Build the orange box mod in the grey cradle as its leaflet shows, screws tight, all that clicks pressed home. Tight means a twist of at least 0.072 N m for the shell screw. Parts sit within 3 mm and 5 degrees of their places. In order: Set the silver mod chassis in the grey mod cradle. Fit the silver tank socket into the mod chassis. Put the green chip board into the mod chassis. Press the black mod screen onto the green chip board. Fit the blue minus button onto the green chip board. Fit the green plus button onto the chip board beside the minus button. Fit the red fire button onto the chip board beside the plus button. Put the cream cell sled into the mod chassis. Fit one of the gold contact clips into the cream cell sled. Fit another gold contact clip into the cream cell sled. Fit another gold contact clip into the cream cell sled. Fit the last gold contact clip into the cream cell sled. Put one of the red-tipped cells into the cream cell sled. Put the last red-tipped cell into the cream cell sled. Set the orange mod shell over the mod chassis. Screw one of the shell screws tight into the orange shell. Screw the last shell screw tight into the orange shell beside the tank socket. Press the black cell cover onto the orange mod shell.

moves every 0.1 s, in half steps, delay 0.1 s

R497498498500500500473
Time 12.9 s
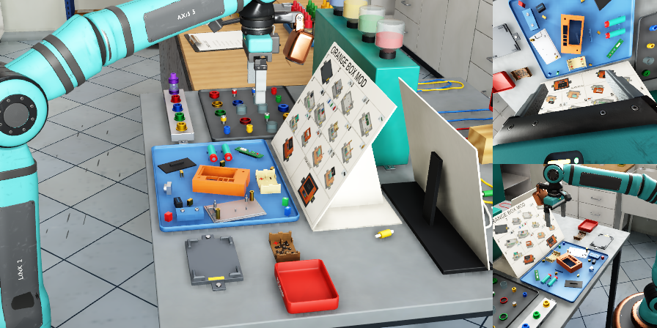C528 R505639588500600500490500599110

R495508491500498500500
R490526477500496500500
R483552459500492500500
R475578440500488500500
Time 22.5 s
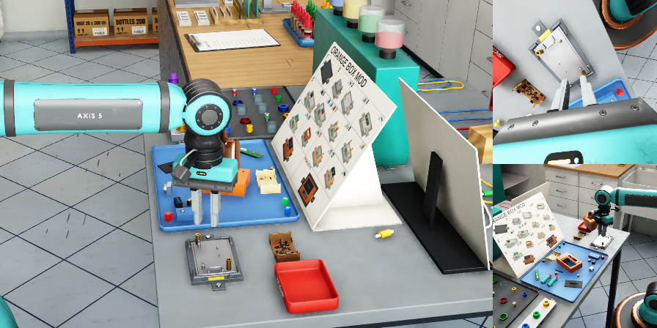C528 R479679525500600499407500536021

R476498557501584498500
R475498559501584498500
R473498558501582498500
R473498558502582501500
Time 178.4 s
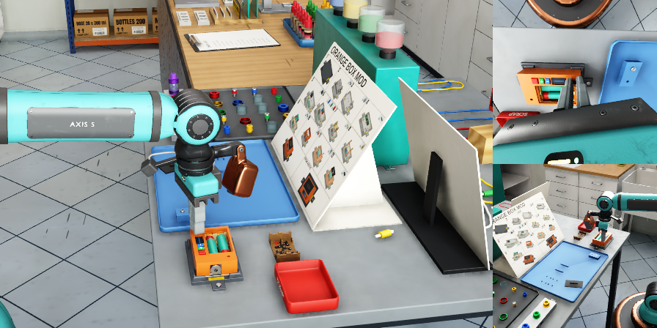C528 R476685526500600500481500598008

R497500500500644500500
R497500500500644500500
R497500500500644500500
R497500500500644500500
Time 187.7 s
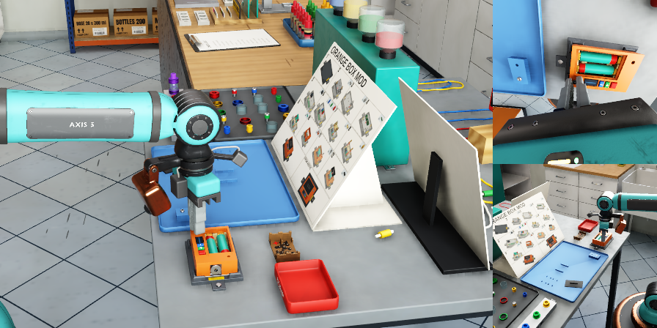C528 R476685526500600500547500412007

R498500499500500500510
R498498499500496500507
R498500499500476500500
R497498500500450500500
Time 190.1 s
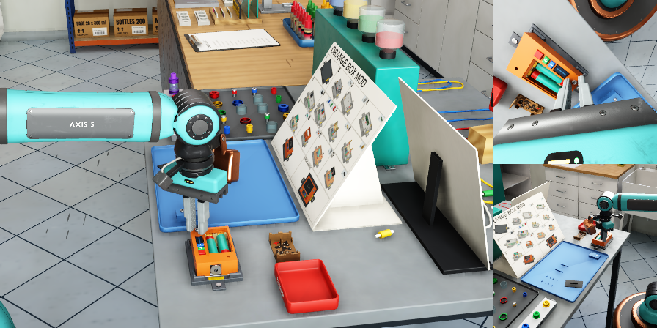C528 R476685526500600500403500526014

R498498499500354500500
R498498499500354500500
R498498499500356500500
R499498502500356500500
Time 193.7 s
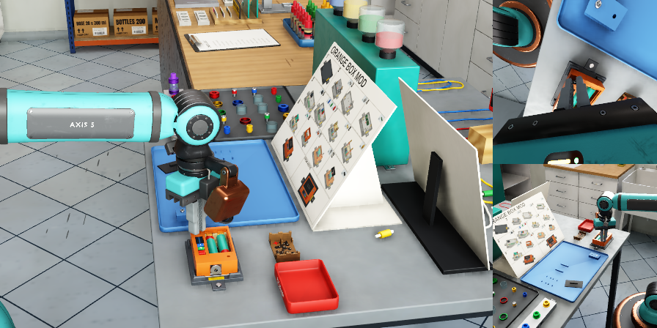C528 R476685526500600500582500558007

R498500499500644500500
R498500499500644500500
R498500499500644500500
R498500499500644500500
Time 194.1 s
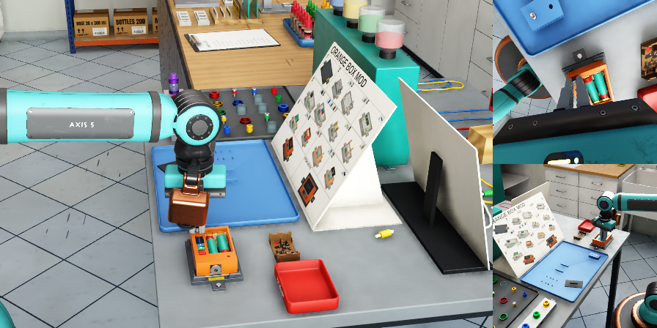C528 R476685526500600500597500478007

R498500499502640501500
R498500499502622501500
R498500499502596501500
R498500499499558502500
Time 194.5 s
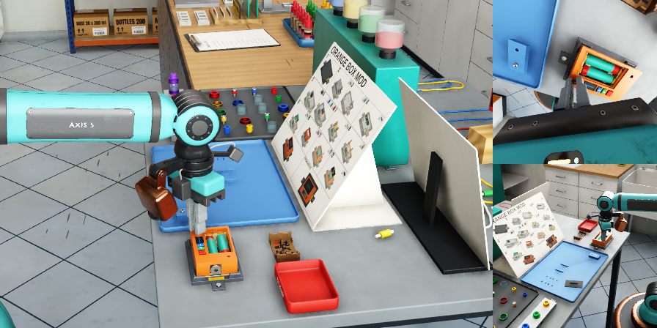C528 R476685526500600500558500418007

R498500499499528502500
hold
R498500499500502500500
hold
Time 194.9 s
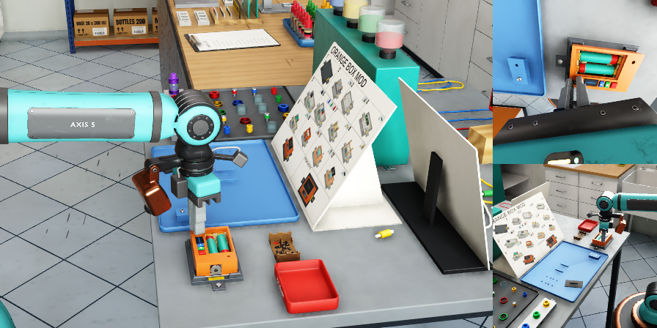C528 R476685526500600500547500412007

hold
R498500499500500500510
R498498499500500500507
hold
hold
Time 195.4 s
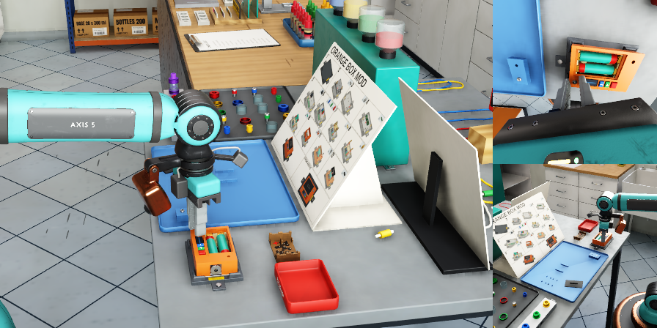C528 R476685526500600500546500411014

R497498500501486498500
R499498502501464498500
R497498500500430500500
R499498502500398500500
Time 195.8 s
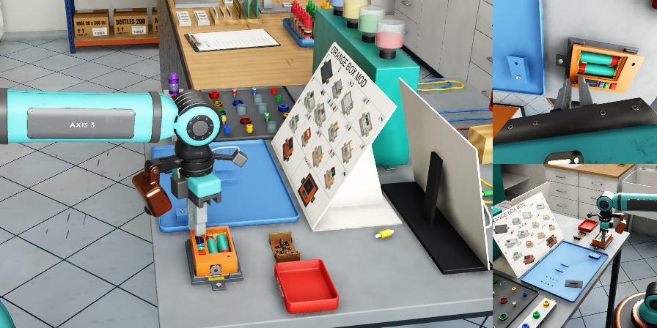C528 R476685526500600500556500417014

R498498499500374500500
R498498499500362500500
R498498499500356500500
R497498500500354497500
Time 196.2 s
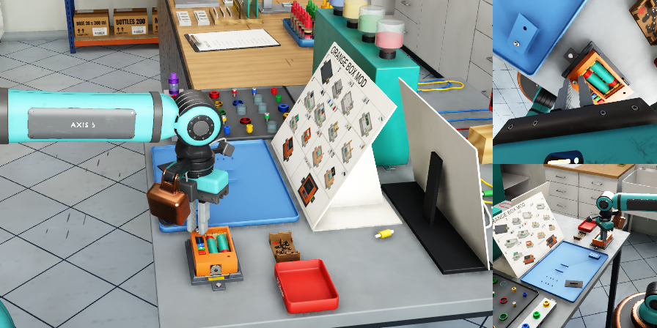C528 R476685526499600500597501474014

R497498500501354498500
R497498500501356498500
R497498500500356500500
R497498500498356499500
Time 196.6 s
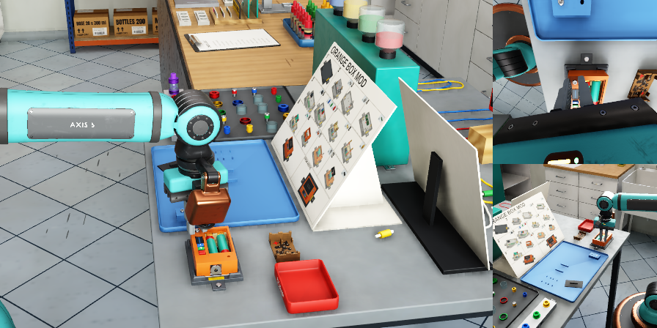C528 R476685526500600500584500555014

R497498500501356498500
R498498499501356498500
R498498499501356498500
R498498499500356500500
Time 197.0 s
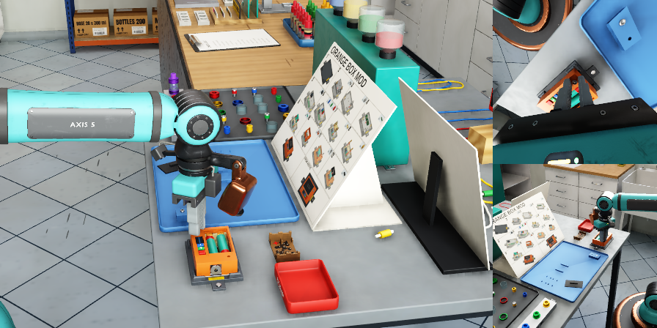C528 R476685526500600500516500599014

R497498500500356500500
R497498500500356500500
R498498499501354498500
R498498499501354498500
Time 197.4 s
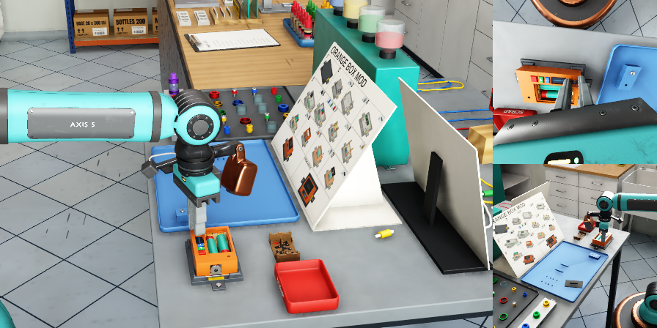C528 R476685526500600500446500584014

R498498499500356500500
R498498499500356500500
R500498500500356500500
R500498500500356500500
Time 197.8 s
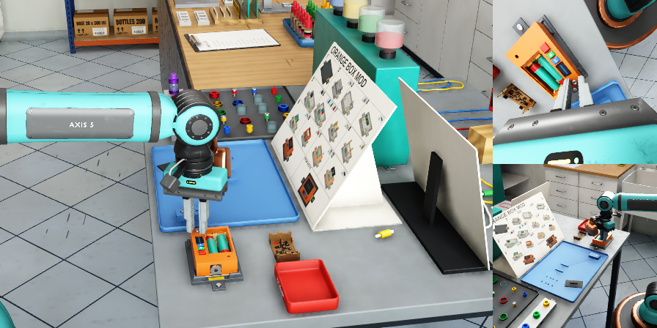C528 R476685526500600500400500505014

R497498500500356500500
R497500500500356500500
R497500500500354500500
R500498500500354500500
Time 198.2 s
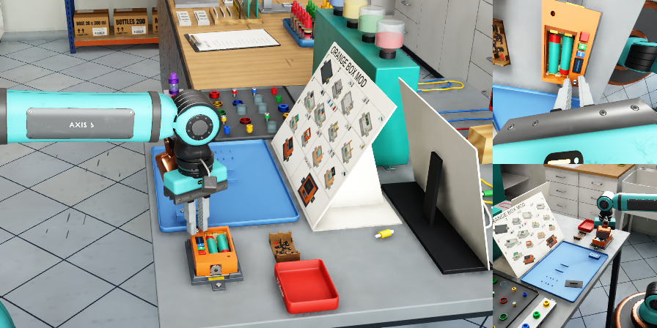C528 R476685526500600500429500430014

R500498500500368500500
R498498499500390500500
R498498499500424500486
R497498500500458500500
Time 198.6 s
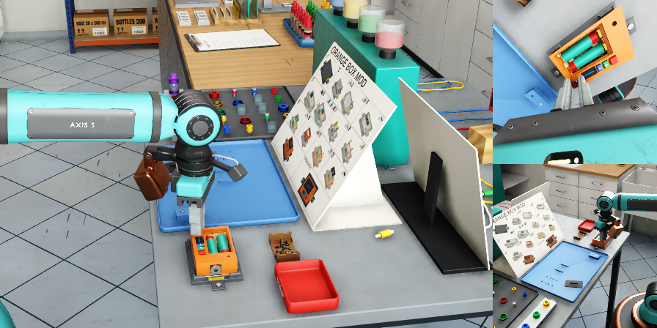C528 R476685526500600501488501401014

hold
hold
hold
hold
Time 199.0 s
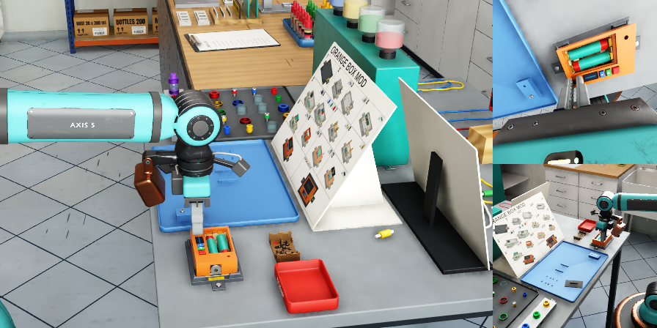C528 R476685526500600500507500400007

R498498499500524500500
R498498499500550500500
R498498499500588500500
R498498499500616500500
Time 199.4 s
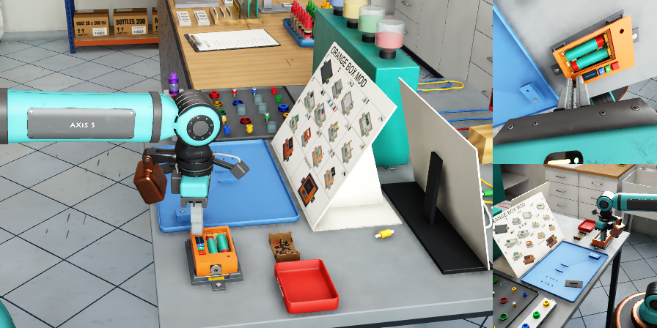C528 R476685526500600500483500401007

R497498500500634500500
R497498500500642500500
R497498500500644500500
R497498500500644500500
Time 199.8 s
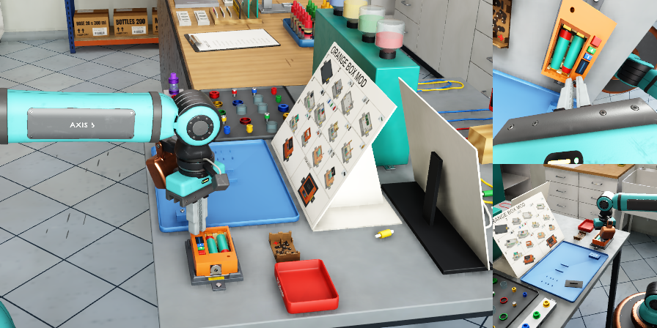C528 R476685526500600500418500443007

R497498500500644500500
R497498500500644500500
R497498500500644500500
R497498500500644500500
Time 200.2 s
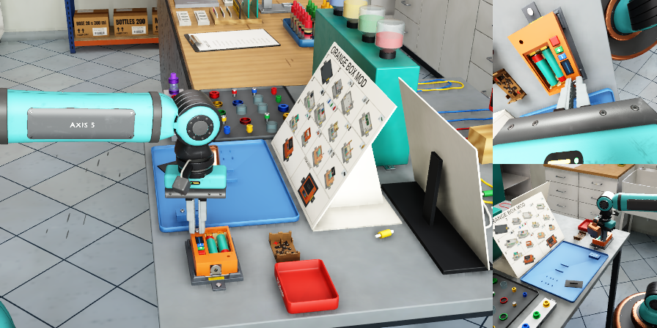C528 R476685526500600500403500522007

R497498500500646500500
R497498500500646500500
R498498499500646500500
R498500499500646500500
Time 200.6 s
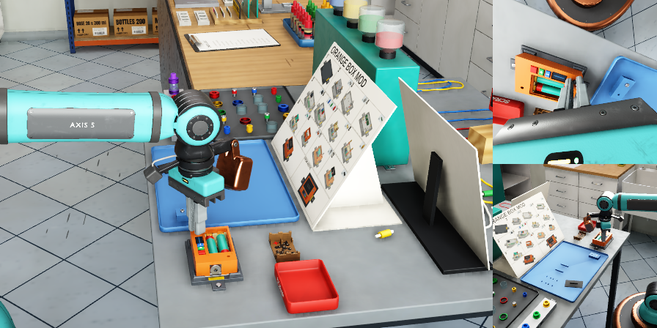C528 R476685526500600500451500587008

R500500500498646499500
R500500500497644500500
R498500499499644502500
R497500500500644500500
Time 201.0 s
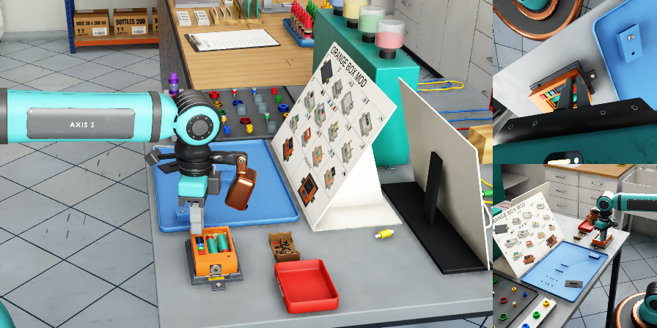C528 R476685526500600500522500598007

R497500500500646500500
R497500500500646500500
R498500499500646500500
R498500499499646502500
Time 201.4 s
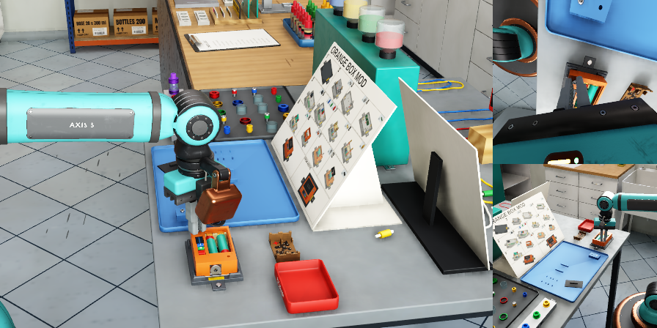C528 R476685526500600500592499539008

R498500499499644502500
R497500500500644503500
R499500502500644500500
R500500500500642500500
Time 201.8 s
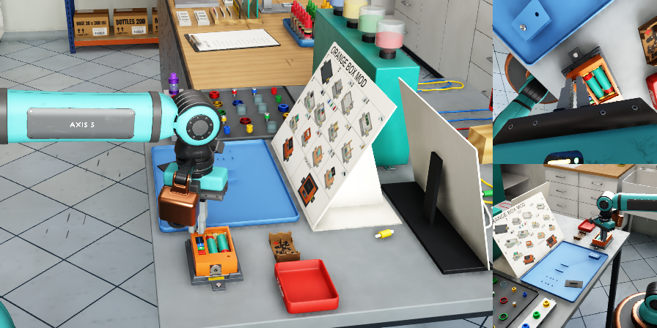C528 R476685526500600500591500458007

R498500499500622500500
R498500499500596500500
R498500499500560500500
hold
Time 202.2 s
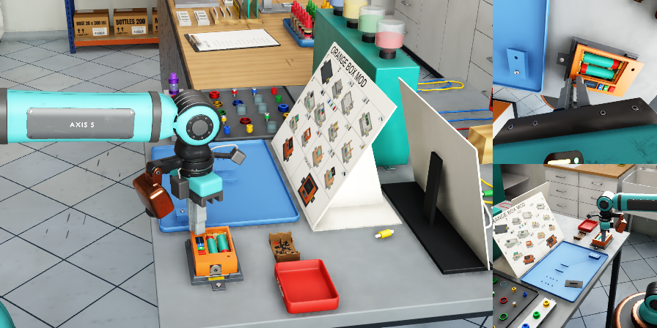C528 R476685526500600500554500416008

R500500500
hold
hold
R500500500500500500510
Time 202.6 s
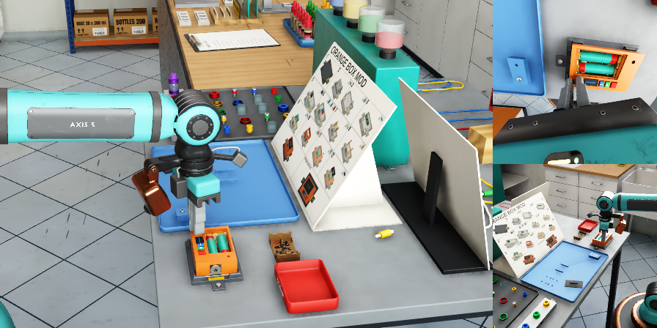C528 R476685526500600500547500412007

R500498500501500498507
hold
hold
hold
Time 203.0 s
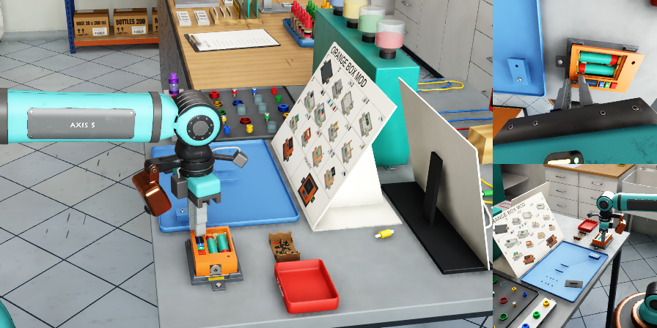C528 R476685526500600500547500412014

hold
R496480505500486500500
R494464511500470500504
R492460517500448500500
R490470523500432500500
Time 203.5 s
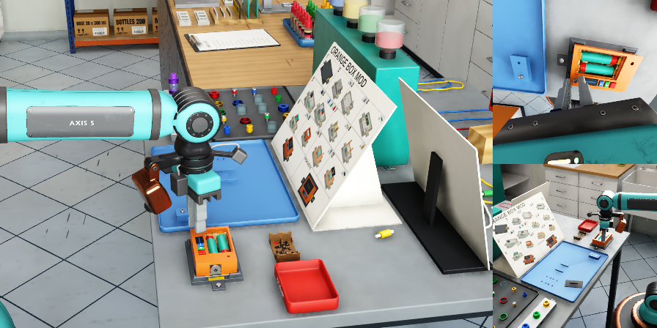C528 R476682527500600500555500417018

R489484527500420500500
R491492528500418500500
R490496530500416500500
R489498527500416500500
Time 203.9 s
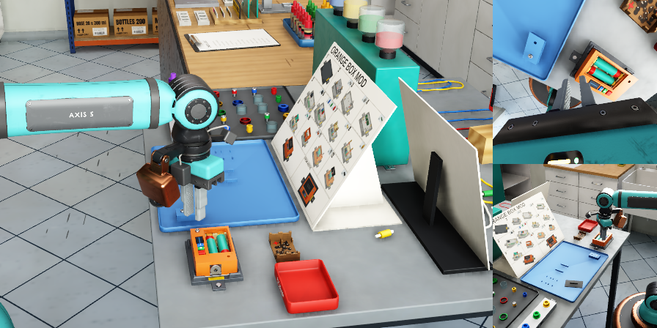C528 R474679531500600500586500449018

R488498529500416500500
R489498527500416500500
R490498530501418498500
R488498529501418498500
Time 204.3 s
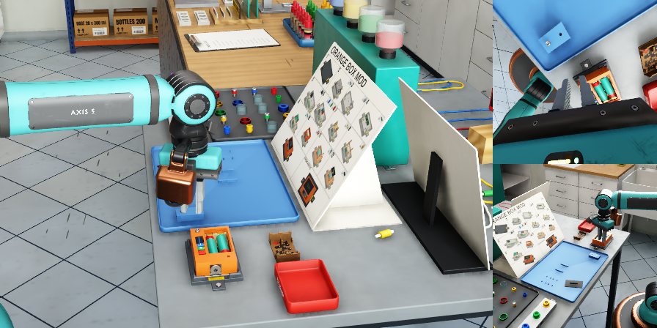C528 R473679535500600500599500489018

R488498529501418498500
R488498529500416500500
R489498527500416500500
R491498528500416500500
